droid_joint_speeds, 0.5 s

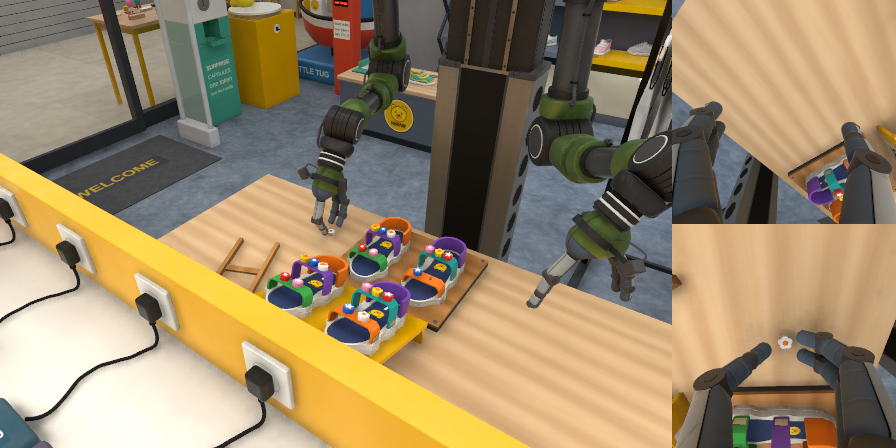R joints -15 -25 119 -9 -55 -166, 367 -158 30, 0 0 -100, -100 -6 0, 27, tips 0 -23 145, 12 22 146, -12 21 147. L joints 37 -1 117 41 -105 113, 415 388 136, 0 0 -100, 71 -71 0, 126, tips 0 75 146, 12 -74 146, -12 -74 146. Torso joints 727. Base. Camera 1102 439 691, -64 -51 -57, -60 80 -3

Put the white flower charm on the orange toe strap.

[0.00, 0.00, -0.06, -0.01, 0.06, 0.01, 0.90, 0.000, 0.011, 0.000, 0.000, -0.010, 0.000, 0.000, -0.013, 0.000, 0.00, 0.00, 0.00, 0.00, 0.00, 0.00, 0.00, 0.000, 0.000, 0.000, 0.000, 0.000, 0.000, 0.000, 0.000, 0.000, 0.000, 0.000, 0.000, 0.000]
